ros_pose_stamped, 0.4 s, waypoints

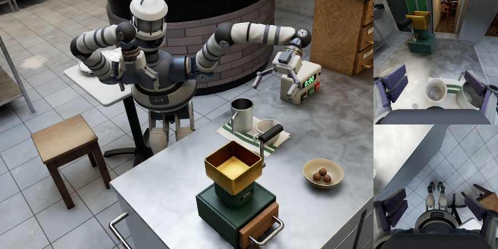R 343 10 188, 0 0 -100, 0 -100 0, 120. L 435 491 207, 73 -49 -48, -56 -83 0, 120. Camera 1461 402 861, -79 -16 -60, -11 99 -12
right_pose: {position: {x: 0.3432, y: 0.0102, z: 0.1883}, orientation: {x: -1.000, y: 0.001, z: 0.001, w: 0.001}}
right_gripper: {position: 0.1200}
left_pose: {position: {x: 0.4354, y: 0.4912, z: 0.2070}, orientation: {x: 0.823, y: -0.250, z: 0.488, w: 0.149}}
left_gripper: {position: 0.1199}

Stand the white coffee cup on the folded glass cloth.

finished: true
